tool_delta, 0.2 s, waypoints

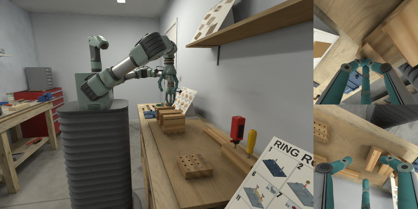R 72 121 927, 0 100 0, -4 0 100, 75, tips 0 -45 147, 40 23 147, -40 22 147. L 115 288 1261, 0 100 0, -6 0 -100, 0, tips 0 6 148, 5 -5 148, -8 -4 147. Base. Camera 462, 0 22 97, 100 1 0

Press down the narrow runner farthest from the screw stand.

R501500500500500500499t500499500i500500499m500500499 L500499528500500500510t500479487i474516479m524514482 B500500500
